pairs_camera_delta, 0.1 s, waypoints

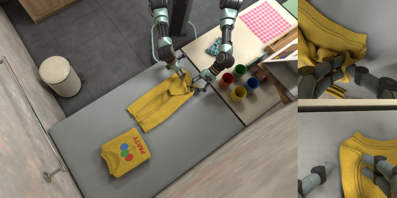R 178 -161 1301, 39 29 88, 49 74 -46, 45, tips 0 -31 146, 12 30 147, -12 30 147. L 257 -54 1255, -55 61 58, 79 61 10, 0, tips 0 7 142, 12 -10 146, -12 -10 146. Base. Camera 1197, 1 -33 -94

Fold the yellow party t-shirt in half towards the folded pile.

R: position x=+0 y=+2 z=+3 rotation rx=-0.1 ry=+0.0 rz=+0.0 grip=-3 thumb thumb_x=+0 thumb_y=+3 thumb_z=+0 index index_x=+0 index_y=-2 index_z=-1 middle middle_x=+0 middle_y=-2 middle_z=-1 | L: position x=+1 y=+0 z=+1 rotation rx=-0.1 ry=+0.1 rz=+0.5 thumb thumb_x=+0 thumb_y=-18 thumb_z=-10 index index_x=+0 index_y=+16 index_z=-7 middle middle_x=+0 middle_y=+17 middle_z=-8 | base forward=+0 left=-1 turn_left=+0.0
